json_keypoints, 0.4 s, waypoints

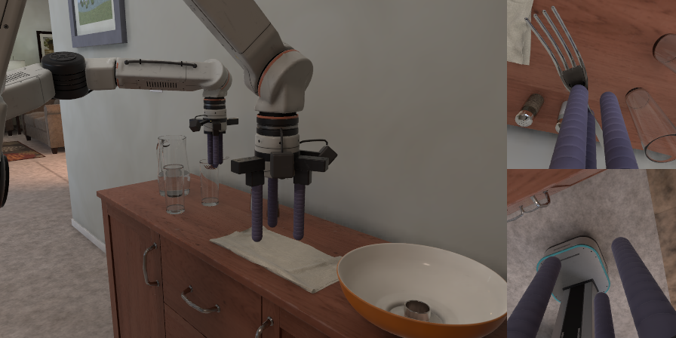R 486 -337 202, 0 0 -100, 43 -90 0, 59. L 751 200 184, 0 1 -100, -48 88 1, 16. Camera 47 -792 457, 63 74 -24, 76 -65 0
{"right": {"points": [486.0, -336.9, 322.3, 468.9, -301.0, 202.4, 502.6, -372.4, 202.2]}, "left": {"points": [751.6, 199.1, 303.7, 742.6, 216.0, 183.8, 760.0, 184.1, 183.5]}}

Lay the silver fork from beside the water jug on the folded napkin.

{"right": {"points": [486.1, -337.4, 321.8, 469.0, -301.4, 201.9, 502.7, -372.8, 201.6]}, "left": {"points": [738.7, 53.5, 269.1, 725.4, 63.3, 149.2, 750.9, 44.8, 149.0]}}
